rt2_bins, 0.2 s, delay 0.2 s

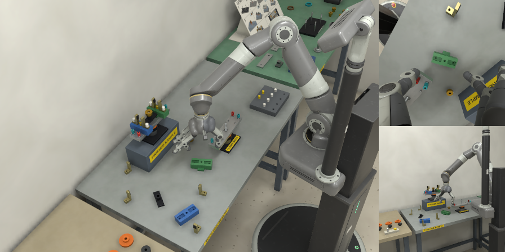R 455 294 131, 0 1 -100, 66 75 1, 106, tips 0 -66 176, 30 124 157, 0 64 178, -30 122 159. Base. Camera -455 1213 1494, 53 -49 -69, -72 -69 -6

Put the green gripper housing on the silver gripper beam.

0 128 131 121 128 128 112 77 128 128 128 128 128 128 128 128 128 128 128 128 128 128 128
